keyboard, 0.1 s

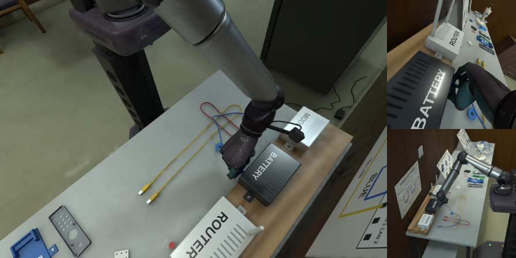R 99 571 204, 11 99 -13, -75 0 -66, 0, tips 15 40 104, 18 58 107, 6 45 62, -10 44 55, -22 42 51. Base. Camera 621, -6 85 53, 100 7 0

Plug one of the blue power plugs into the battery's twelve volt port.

> a3 f1
